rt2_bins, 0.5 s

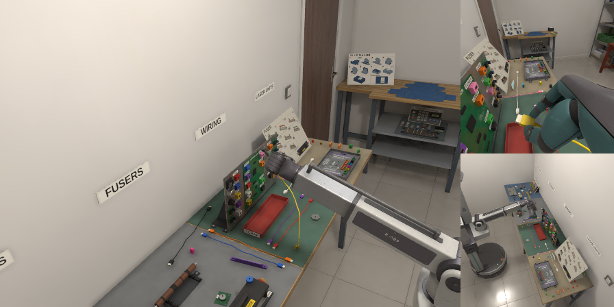R 710 -330 1143, 49 -41 -77, -63 -77 1, 0, tips 16 29 122, 19 54 121, 7 33 70, -8 29 64, -17 31 57. Base. Camera 378 980 1964, 34 -81 -47, -93 -36 -6

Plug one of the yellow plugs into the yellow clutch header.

0 161 120 38 128 127 179 255 128 129 128 128 128 128 128 128 128 128 128 128 128 128 128 128 128 128
